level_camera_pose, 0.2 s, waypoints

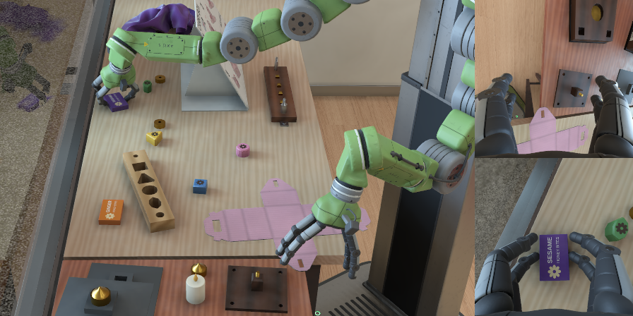R -319 1150 1977, -22 86 45, 90 0 44, 49, tips 18 -32 147, 18 32 146, -18 33 146, -18 -33 147. L 194 1059 1181, -28 93 -23, -94 -31 -10, 126, tips 18 74 147, 18 -74 147, -18 -74 147, -18 74 147. Base. Camera 1175, 2 57 82, 100 -3 0
R420788744478586545590500544049t500500500i500500500m500500500r500500500 L548765545472593477406469490126t500500500i500500500m500500500r500500500 B500500500

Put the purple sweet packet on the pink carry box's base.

R420788744479587545590500544024t500510498i500485497m500485497r500515497 L549765545
